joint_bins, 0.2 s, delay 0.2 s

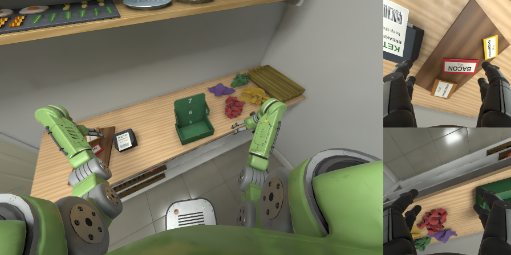R joints 30 -12 56 74 140 137 13, 482 -375 1018, 24 8 -97, 0 100 9, 110, tips 18 -63 147, 18 63 147, -18 63 147, -18 -63 147. L joints 36 27 23 61 126 137 42, 515 523 1008, 3 6 -100, -65 76 3, 126, tips 19 74 146, 18 -74 147, -18 -74 147, -18 74 147. Torso joints 826. Base. Camera 103 -9 1661, 56 -7 -83, -13 -99 0

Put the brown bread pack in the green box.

128 128 128 128 128 128 128 221 128 128 128 128 128 128 128 128 128 128 128 128 128 127 129 129 127 129 127 255 128 128 128 128 128 128 128 128 128 128 128 128 128 124 171 116
